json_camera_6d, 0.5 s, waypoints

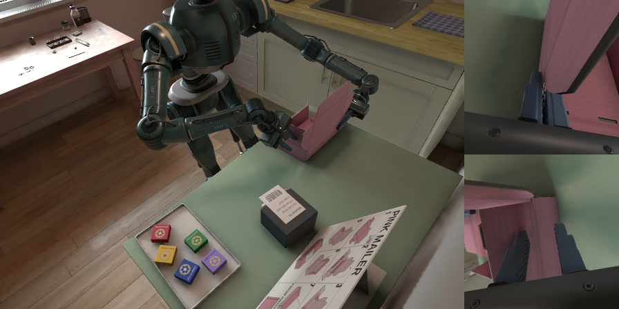R 199 -40 994, 63 41 66, -49 87 -7, 30. L 398 -109 1110, -63 77 -11, -70 -50 51, 2. Base. Camera 783, -7 -70 -71
{"right": {"position": [0.199, -0.040, 0.994], "rotation": [0.600, 0.278, -0.750, -0.492, 0.868, -0.072], "gripper": 0.030}, "left": {"position": [0.398, -0.109, 1.110], "rotation": [-0.336, -0.401, -0.852, -0.698, -0.501, 0.511], "gripper": 0.002}, "base": [0.000, 0.000, 0.000]}

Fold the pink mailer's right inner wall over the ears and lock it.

{"right": {"position": [0.225, -0.041, 1.028], "rotation": [0.475, 0.199, -0.857, -0.648, 0.738, -0.187], "gripper": 0.060}, "left": {"position": [0.397, -0.110, 1.110], "rotation": [-0.339, -0.405, -0.849, -0.698, -0.497, 0.516], "gripper": 0.000}, "base": [0.000, 0.000, 0.000]}
